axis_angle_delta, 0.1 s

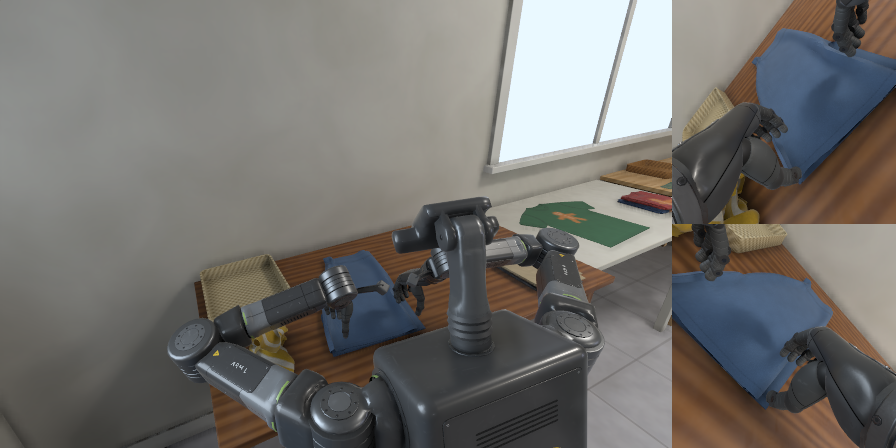R 447 -111 76, 2 0 -100, 96 26 2, 55, tips 15 12 125, 21 82 125, 4 82 125, -13 83 122, -28 85 109. L 442 88 77, 0 0 -100, -96 28 0, 56, tips 15 -12 124, 21 -82 125, 4 -82 125, -13 -82 122, -28 -85 109. Base. Camera -243 322 701, 86 -28 -41, -33 -94 -5

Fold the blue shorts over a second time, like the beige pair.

right position: -0.9 0.3 -0.3; rotation: 0.32 0.31 -0.89 1.7; gripper: 5.5; thumb: 0.0 0.0 0.0; index: 0.0 0.1 0.0; middle: 0.0 0.0 0.0; ring: 0.0 0.0 0.0; little: 0.0 0.0 0.0
left position: -0.6 0.2 -0.4; rotation: 0.00 0.02 1.00 3.5; gripper: 5.6; thumb: 0.0 0.1 0.0; index: 0.0 0.0 0.0; middle: 0.0 0.0 0.0; ring: 0.0 0.0 0.0; little: 0.0 0.0 0.0
